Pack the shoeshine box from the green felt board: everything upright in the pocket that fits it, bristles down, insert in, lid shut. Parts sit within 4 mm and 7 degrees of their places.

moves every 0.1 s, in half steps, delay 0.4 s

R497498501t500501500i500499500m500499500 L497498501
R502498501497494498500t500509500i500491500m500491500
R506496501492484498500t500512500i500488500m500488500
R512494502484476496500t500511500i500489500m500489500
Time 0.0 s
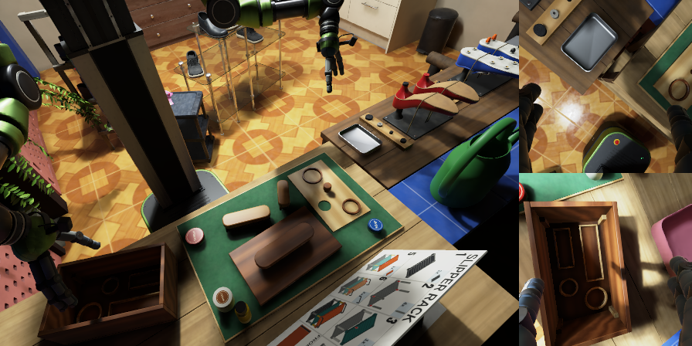C550 R395641305535591477515471406126t500425646i512574647m488574647e352580384 L554641469520595476461485409126t500575645i512426647m488426647e464581486

R514492503476470494500t500510499i500490499m500490499
R514492503470468492500t500511500i500489500m500489500
R511492504467468493500t500511500i500489500m500489500
R511494504466468495500t500512500i500488500m500488500
R512494502467468498500t500511500i500489500m500489500
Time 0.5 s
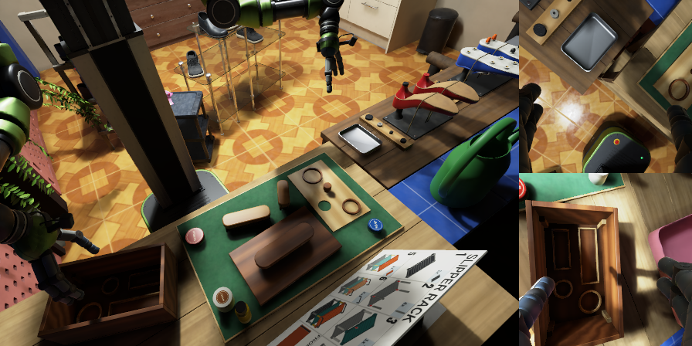C550 R396640305539589476524465409106t500437646i512561647m488561647e352581385 L554641469520595476461485409126t500575645i512426647m488426647e464581486

R515492502471466502500t500504500i500497500m500497500
R515492502477464508500t500516498i500488499m500488499
R516490500482464515500t500503500i500497500m500497500
R516490500488462521500t500514498i500488499m500488499
R516490500492462523500t500495500i500503500m500503500
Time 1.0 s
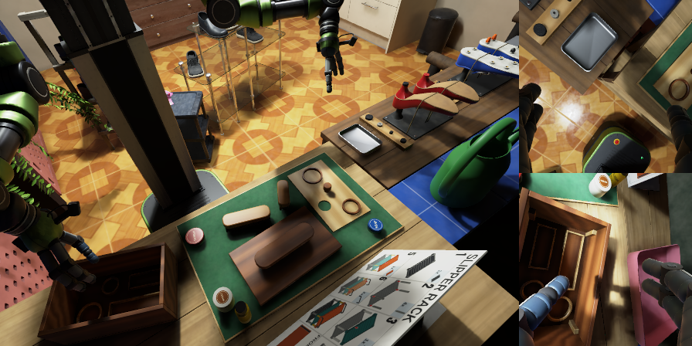C550 R400638305549580466543444429073t500454646i512545647m488545647e350583392 L554641469520595476461485409126t500575645i512426647m488426647e464581486

R516490500495462525500t500495500
R516492500494464527500
R516490500496462528500
R515492502496462528500
R516490500496462528500
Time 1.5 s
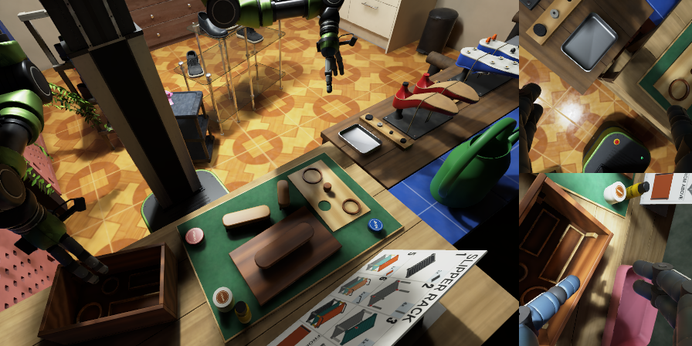C550 R404637306547583472567445451058t500463645i512538646m488538646e353583392 L554641469520595476461485409126t500575645i512426647m488426647e464581486

R516492500496464528500
R514490499496464528500
R513492501497462526500
R513492501499462527500
R513492501497462526500
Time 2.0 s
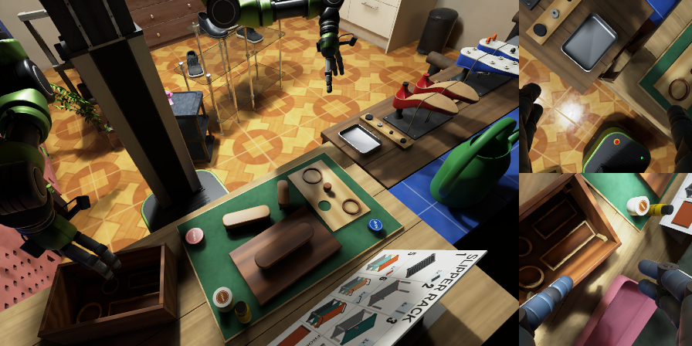C550 R407635305536591481588460474068t500457645i512542646m488542646e359580387 L554641469520595476461485409126t500575645i512426647m488426647e464581486

R516490500497462526500
R515492502498460524500
R516492500498460524500
R515492502499460522500
R515492502499460522500
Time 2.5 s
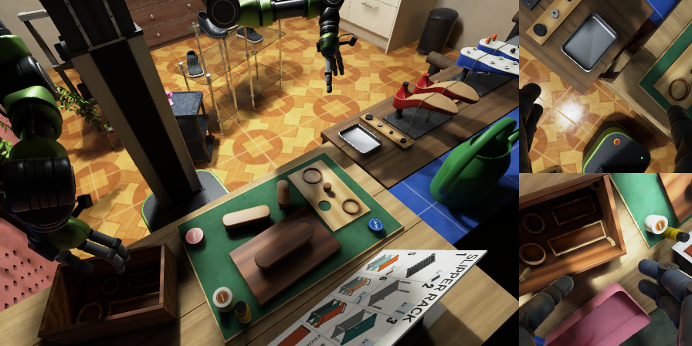C550 R411634305521597488598479502068t500457645i512542646m488542646e365577383 L554641469520595476461485409126t500575645i512426647m488426647e464581486

R515492502500458521500
R513492501498458520500
R515490502497458517500
R515490502497458517500
R516492500498456515500
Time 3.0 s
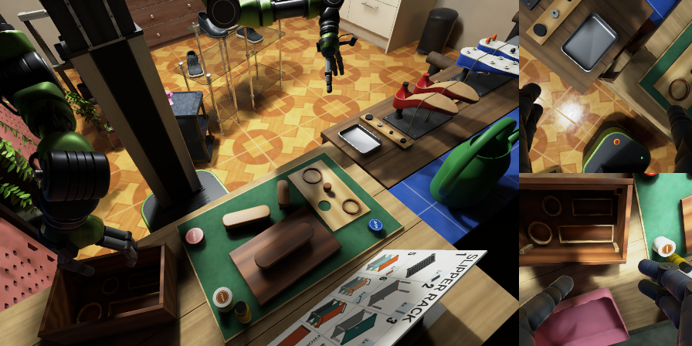C550 R414632305506599492595496532068t500457645i512542646m488542646e371575382 L554641469520595476461485409126t500575645i512426647m488426647e464581486

R518492501498456515500
R518492501498456512500
R517490503497456510500
R517490503495454509500
R517490503496456507500
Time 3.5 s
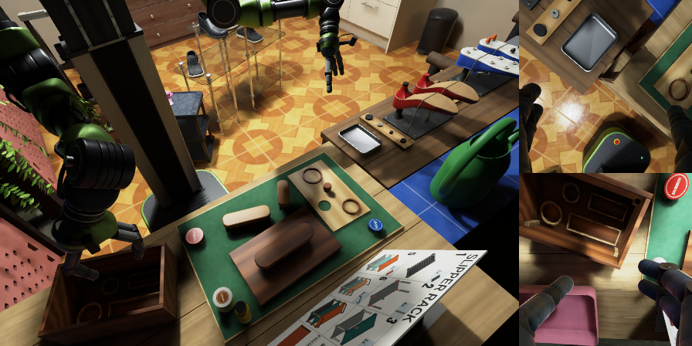C550 R418631305496600492579508560068t500457645i512542646m488542646e374574383 L554641469520595476461485409126t500575645i512426647m488426647e464581486

R519490503495458504500
R518490501496464503500
R513492501496474500500
R506496501497486501500
R499498502498494499500
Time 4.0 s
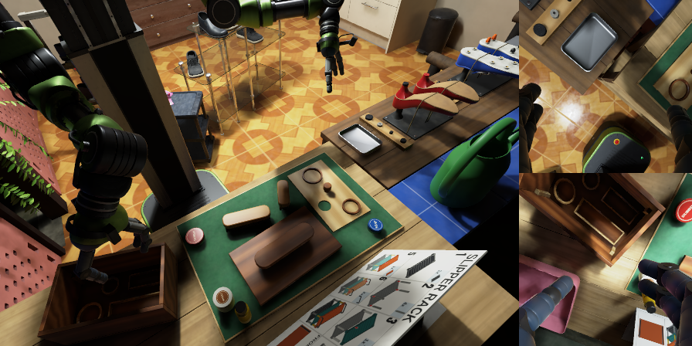C550 R422629305491599488554515583068t500457645i512542646m488542646e374576386 L554641469520595476461485409126t500575645i512426647m488426647e464581486

R497498501
hold
hold
hold
hold
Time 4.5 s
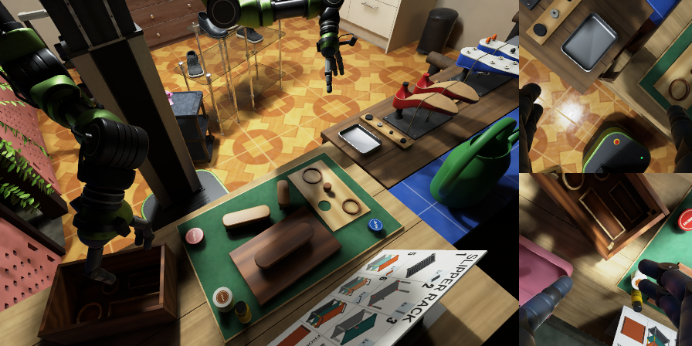C550 R425628305492598484541518590068t500457645i512542646m488542646e373577389 L554641469520595476461485409126t500575645i512426647m488426647e464581486

R496498500
R495498502
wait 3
B501500502
B508501513
B519502530
B528503545
R506504494 B531504550
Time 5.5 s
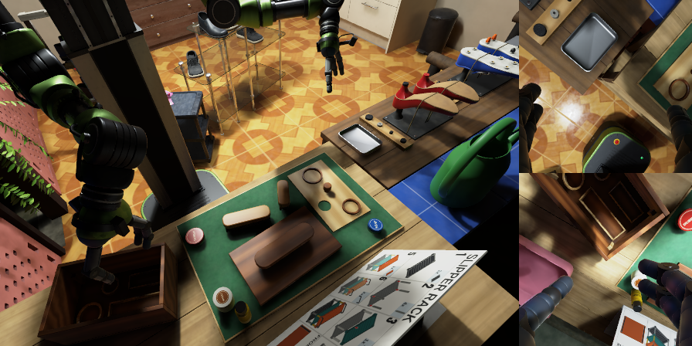C550 R425628306493598484541517590068t500457645i512542646m488542646e372577389 L554641469520595476461485409126t500575645i512426647m488426647e464581486

B528504545
B519502530
B507501512
hold
hold
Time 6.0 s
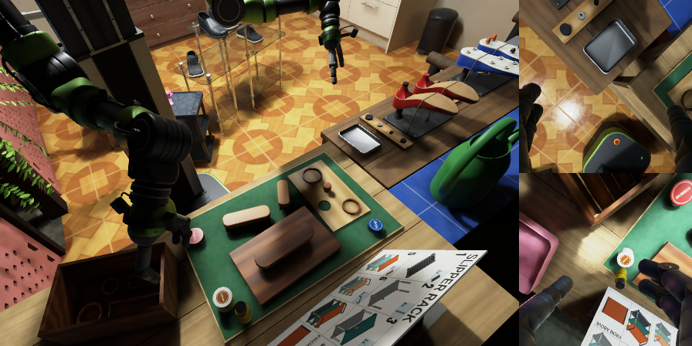C550 R451627305495598483530517594068t500457645i512542646m488542646e389577381 L559640483523595479473485405126t500575645i512426647m488426647e468581489

hold
hold
hold
hold
hold
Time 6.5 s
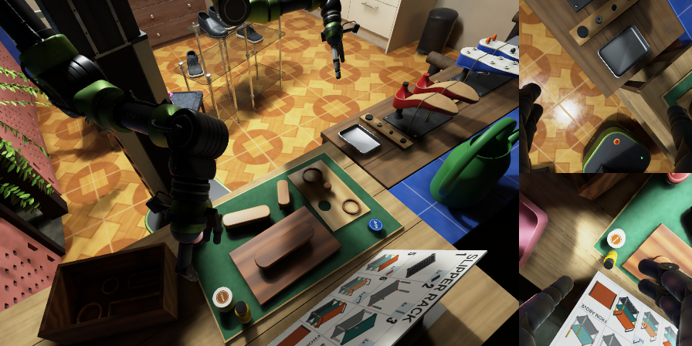C550 R462627306496598483525518595068t500457645i512542646m488542646e396578379 L560640490524595480478485404126t500575645i512426647m488426647e469581490

hold
hold
hold
hold
hold
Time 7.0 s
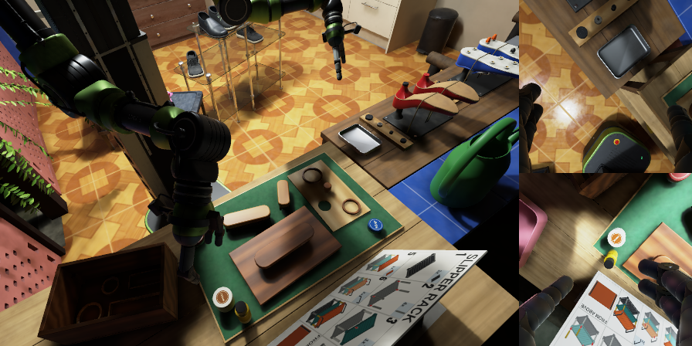C550 R463628305495598483525517595068t500457645i512542646m488542646e397577379 L562641489524595480478485404126t500575645i512426647m488426647e470581490

R498504499 L498504499
R497514500e501514498 L497512500e500514500
R494526501e501528498 L494526501e500530500
R494542501e501544498 L494540501e500544500
R497554500e501548498 L497552500e503550500
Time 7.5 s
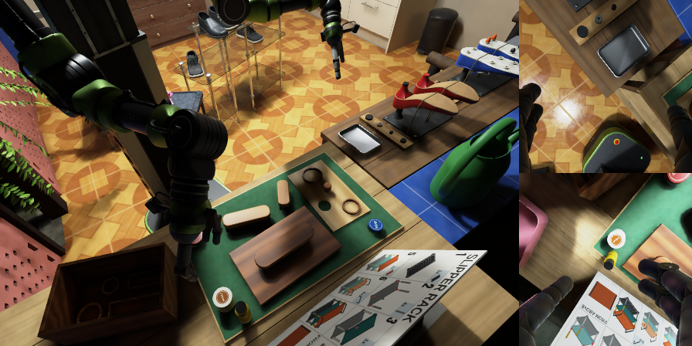C550 R462628306496598483525517595068t500457645i512542646m488542646e396577379 L561641489524595480478485404126t500575645i512426647m488426647e470581491

R497564500e503550500 L497562500e504550501
R498560499e503550500 L498560499e504550501
R497554500e501550498 L497554500e503550500
R497546500e501550498 L497546500e500550500
R496546502e501550498 L497544500e500550500
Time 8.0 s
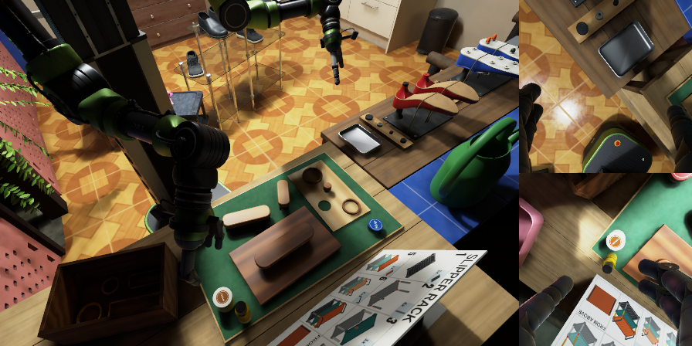C550 R462634306496598483525517595068t500457645i512542646m488542646e396584379 L561647489524595480478485404126t500575645i512426647m488426647e470587490

R497548500e501550498 L497546500e503550500
R497550500e503550500 L497548500e503550500
R498550499e504550498 L497550500e503550500
R497548500e501550498 L497548500e500550500
R497548500e501550498 L497548500e500550500
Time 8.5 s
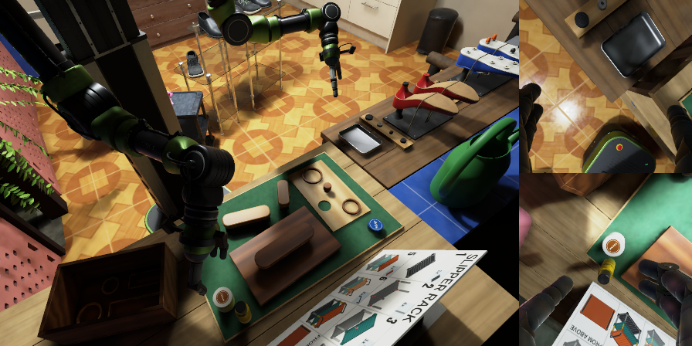C550 R462647306496598483525517595068t500457645i512542646m488542646e396595379 L561660489524595480478485404126t500575645i512426647m488426647e470598491

R497550500e501550498 L497548500e501550498
R497550500e501550498 L497548500e503550500
R497546500e501550498 L498546499e501550498
R497538500e501550498 L498536499e500552500
R497524500e501538498 L498522499e500540500
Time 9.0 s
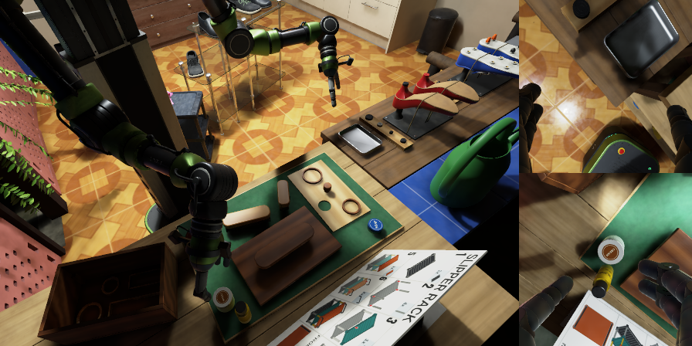C550 R462658306496598483525517595068t500457645i512542646m488542646e396606379 L561671489524595480478485404126t500575645i512426647m488426647e470610491

hold
L497502500
hold
hold
Rt500482500i500484500m500484500
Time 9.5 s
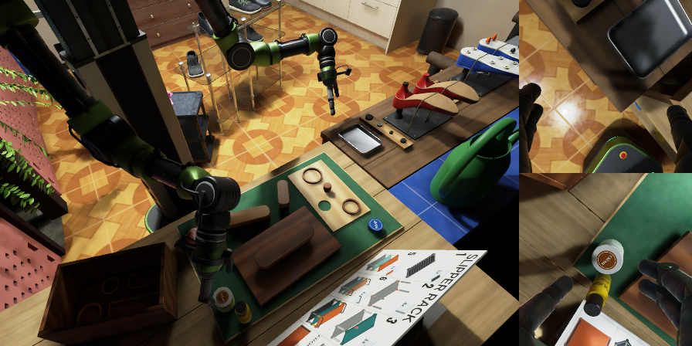C550 R462667306496598483525517595068t500457645i512542646m488542646e396617379 L561680489524595480478485404126t500575645i512426647m488426647e470620490

hold
Rt500483500i500485500m500485500
Rt500492500i500491500m500491500
Rt500496500
hold
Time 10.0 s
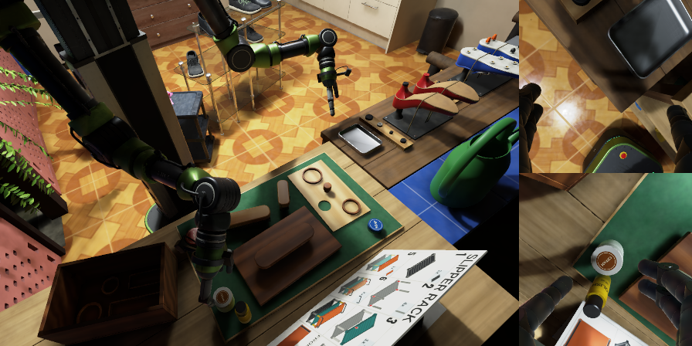C550 R462667306496598483525517595069t500454646i512540647m488540647e396618379 L561681489524595480478485404126t500575645i512426647m488426647e470621491

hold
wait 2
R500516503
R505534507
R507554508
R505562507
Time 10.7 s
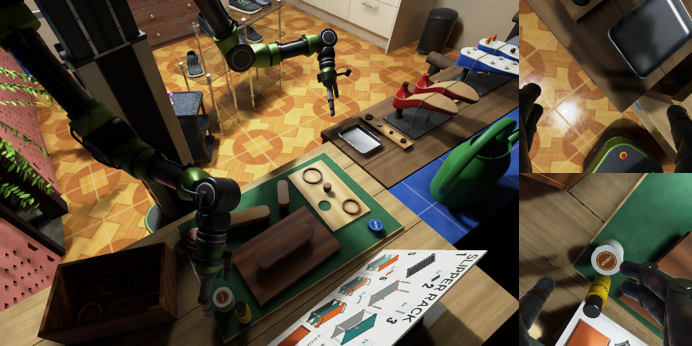C550 R462667306496598483525517595069t500437646i512523647m488523647e396618379 L561681489524595480478485404126t500575645i512426647m488426647e470621490

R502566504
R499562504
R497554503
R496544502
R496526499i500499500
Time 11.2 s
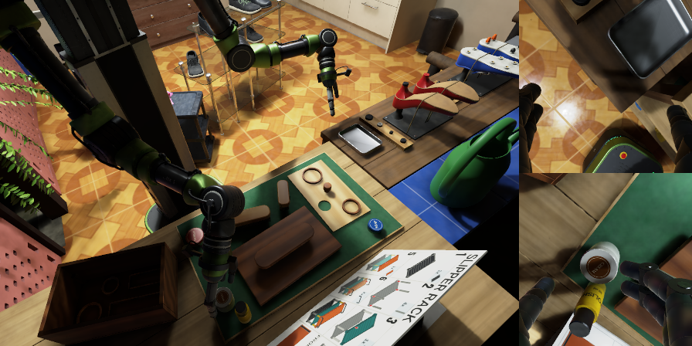C550 R464677307495598483525518595069t500437646i512523647m488523647e397617379 L561681489524595480478485404126t500575645i512426647m488426647e470621490

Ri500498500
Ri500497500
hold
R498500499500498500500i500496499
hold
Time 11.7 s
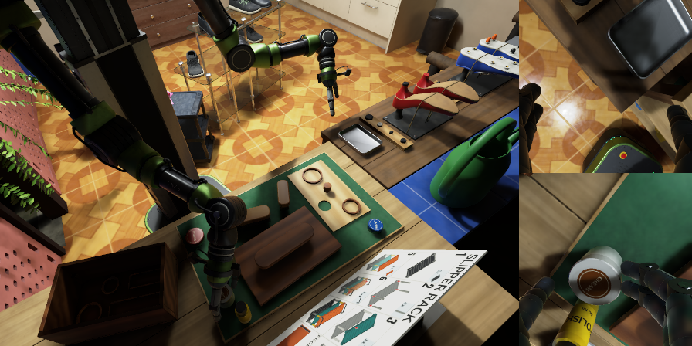C550 R464687307496598483525517595069t500437646i512524647m488523647e399616378 L561681489524595480478485404126t500575645i512426647m488426647e470621490

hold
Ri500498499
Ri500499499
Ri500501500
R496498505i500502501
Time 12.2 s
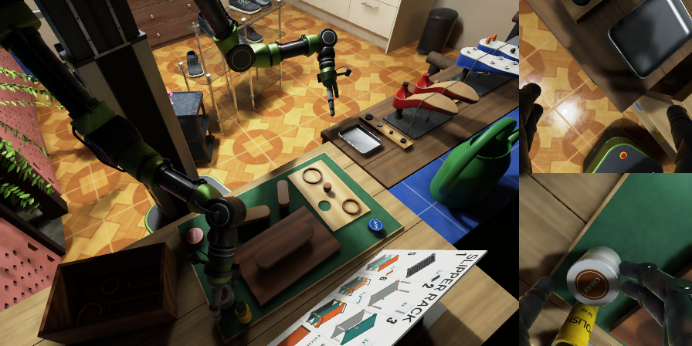C550 R464687307496598483524517595068t500437646i512522646m488523647e399616378 L561681489524595480478485404126t500575645i512426647m488426647e470621490

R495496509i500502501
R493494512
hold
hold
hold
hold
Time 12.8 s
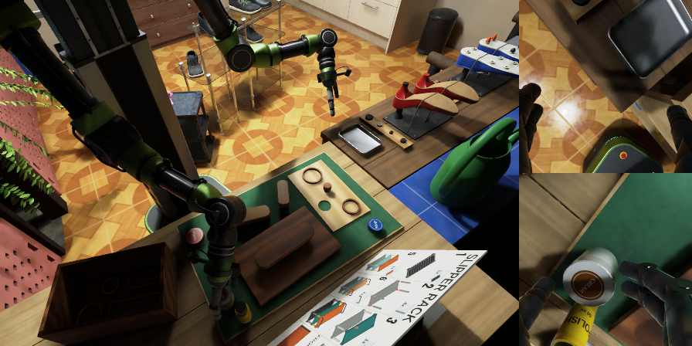C550 R464687308496598483524517596069t500437646i512522647m488523647e398617379 L561681489524595480478485404126t500575645i512426647m488426647e470621490

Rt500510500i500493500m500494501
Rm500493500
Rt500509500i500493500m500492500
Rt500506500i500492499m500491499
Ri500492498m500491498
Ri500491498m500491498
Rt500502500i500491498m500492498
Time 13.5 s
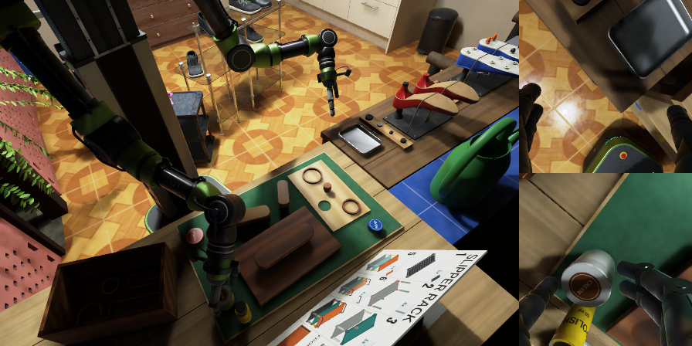C550 R463686309496598483524517596058t500443646i512518647m488520647e397617379 L561681489524595480478485404126t500575645i512426647m488426647e470621490

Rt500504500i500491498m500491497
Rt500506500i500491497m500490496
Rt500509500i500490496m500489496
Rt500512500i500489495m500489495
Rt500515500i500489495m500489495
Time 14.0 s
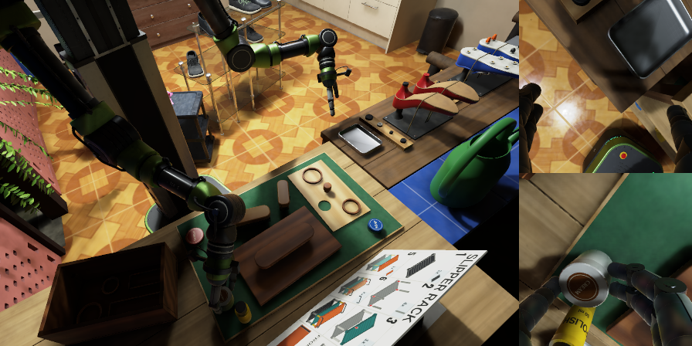C550 R463686309496598483524517596045t500447645i512510646m488509646e397617379 L561681489524595480478485404126t500575645i512426647m488426647e470621490

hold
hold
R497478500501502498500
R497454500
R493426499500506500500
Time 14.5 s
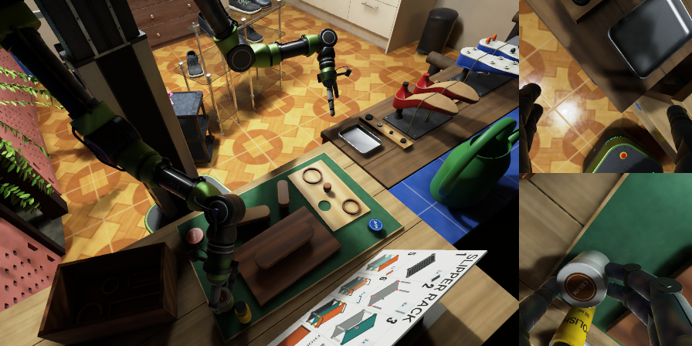C550 R463686309496598483524517596043t500447645i512508646m488506645e397617379 L561681489524595480478485404126t500575645i512426647m488426647e470621490

R487406500500508500500
R474392497500514500500
R460388496500516500500
R438396491500520500500
R418408490502522501500
R398430487503524500500
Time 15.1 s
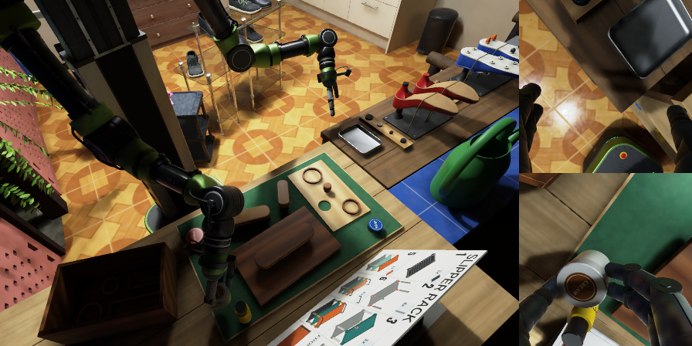C550 R463676309496599483527517595043t500447645i512508646m488506645e396618380 L561681489524595480478485404126t500575645i512426647m488426647e470621490

R386450485503524500500
R377470483502524501500
R373486485502524501500
R372500484502526501500
R372508484500526500500
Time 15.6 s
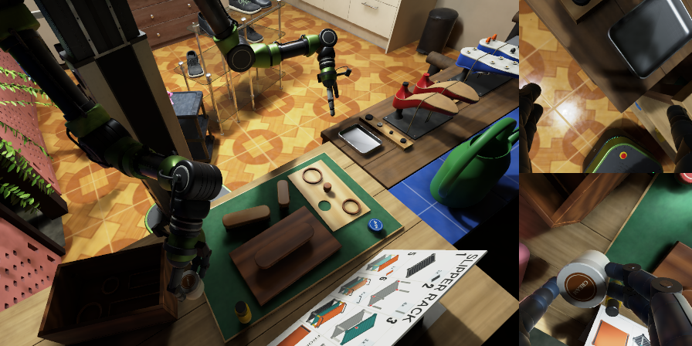C550 R449654307494599485540516590043t500447645i512508646m488506645e390620381 L561681489524595480478485404126t500575645i512426647m488426647e470621490

R372512484500526500500
R373514485500524500500
R373514485502522501500
R375514483502522501500
R375514483500520500500
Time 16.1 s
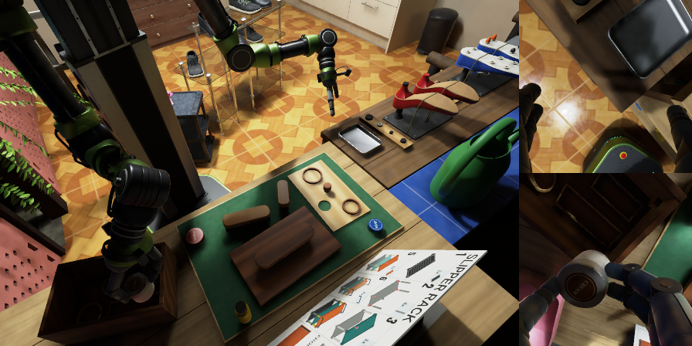C550 R422651304492599487557515581043t500447645i512508646m488506645e378624384 L561681489524595480478485404126t500575645i512426647m488426647e470621491

R379514484500518500500
R392512487499514502500
R409510491499512502500
R443504495
R473502499
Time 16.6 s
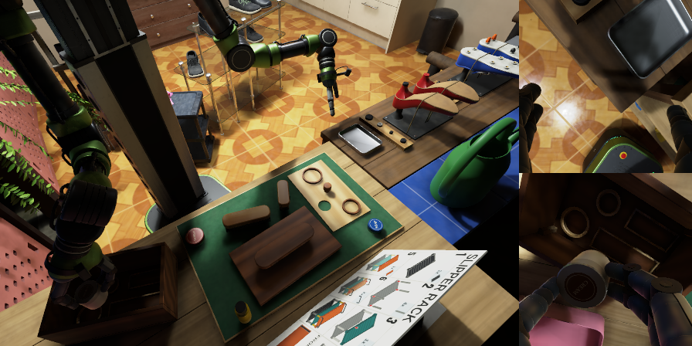C550 R395655302491599490570514570043t500447645i512508646m488506645e369626390 L561681489524595480478485404126t500575645i512426647m488426647e470621491

hold
hold
hold
hold
R497498500 L497496500
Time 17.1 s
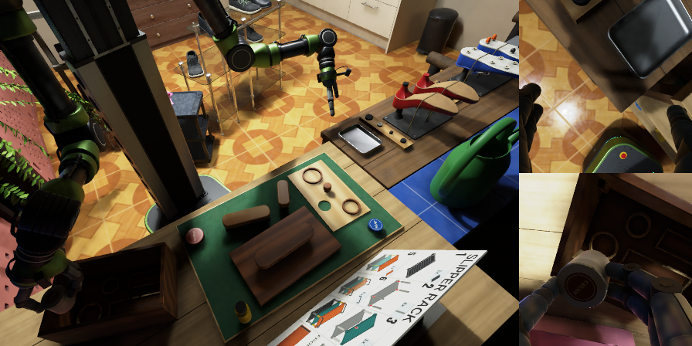C550 R378657300490599490575514565043t500447645i512508646m488506645e365627394 L561681489524595480478485404126t500575645i512426647m488426647e470621491

R497490500e503490497 L497488500e500490500
R497478500e503478497 L497476500e500478500
R498468499e503468497 L499468502e500468500
R497472500e501470498 L497472500e500470500
hold
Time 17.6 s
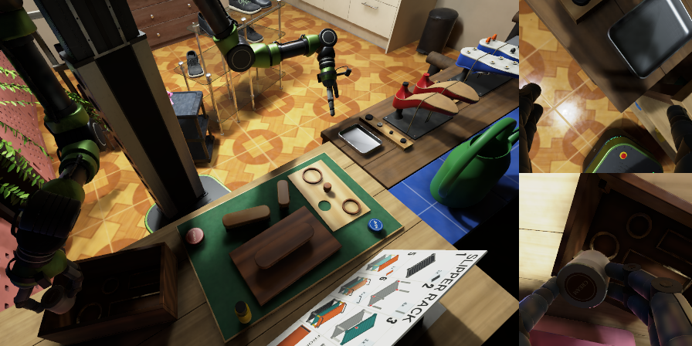C550 R378657300489599490575515565043t500447645i512508646m488506645e365627394 L561680489524595480478485404126t500575645i512426647m488426647e470621490

hold
hold
hold
R499512502502494501500
R496530502500486503500
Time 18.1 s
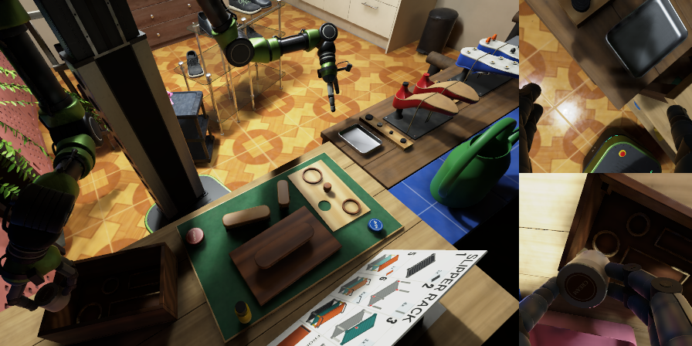C550 R378652300489599490575515565043t500447645i512508646m488506645e365622394 L561676489524595480478485404126t500575645i512426647m488426647e470616490

R496552502502482504500
R496568502500484503500 L499498502
R497584503502490501500
R497592503
R497590500
R497586500
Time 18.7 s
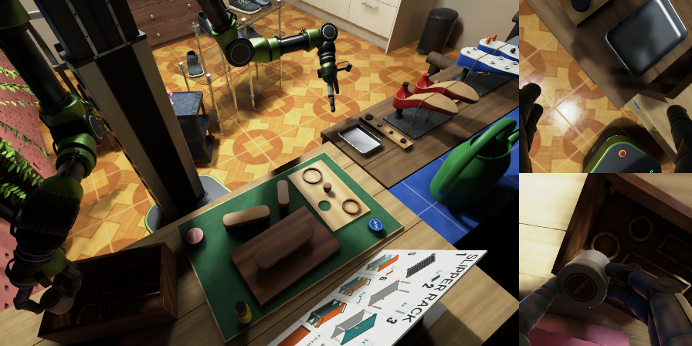C550 R378658300488599490569515570043t500447645i512508646m488506645e364622396 L561676489524595480478485404126t500575645i512426647m488426647e470616490

R497574500
R499564502
R499548502
R499536502
R497522500
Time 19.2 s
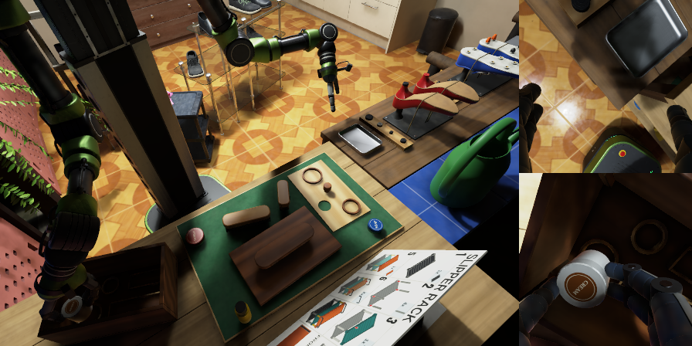C550 R378677300488599490567515572043t500447645i512508646m488506645e363622398 L561676489524595480478485404126t500575645i512426647m488426647e470616491

hold
hold
hold
Rt500489499i500505499m500508501
Rt500487498m500507500
